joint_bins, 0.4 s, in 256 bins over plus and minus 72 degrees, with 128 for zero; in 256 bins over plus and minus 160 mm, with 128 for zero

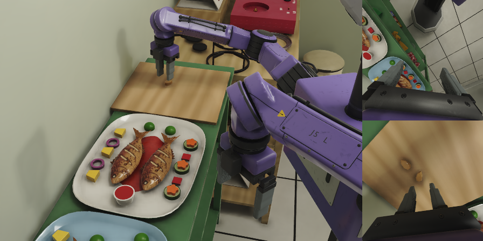R joints 137 98 58 84 -51 -129 -6, 383 -640 70, 1 0 -100, -64 77 0, 36. L joints 155 41 62 111 -3 -114 119, 369 139 266, 0 0 -100, -37 93 0, 94. Torso joints 769. Base. Camera 589 638 844, -16 -78 -61, -98 21 0

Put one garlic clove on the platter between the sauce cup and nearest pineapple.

128 130 128 125 125 130 123 98 128 128 128 128 128 128 128 255 128 128 128 128
